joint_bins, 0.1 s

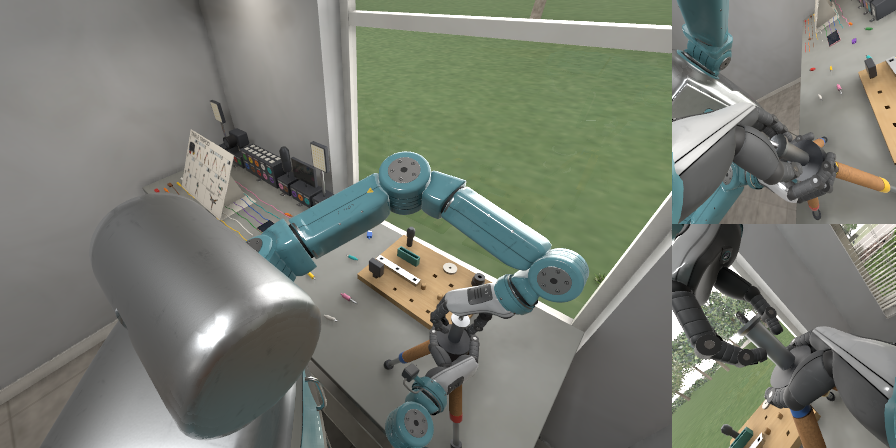R joints 49 4 -83 97 150 41 -18, 421 228 233, 8 99 -9, 100 -9 -2, 36, tips 16 20 124, 23 75 125, 6 67 124. L joints 116 28 -113 84 133 -108 -140, 420 198 292, 1 0 -100, 98 -21 1, 34, tips 15 -22 124, 24 -71 125, 7 -71 125. Torso joints 343. Base. Camera 215 -142 863, -4 76 -65, 100 0 -6

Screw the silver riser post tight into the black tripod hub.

128 128 128 128 127 128 128 55 128 128 128 128 128 128 128 128 128 131 138 123 131 140 147 158 90 128 128 128 128 128 128 128 128 128 129 128 128 128
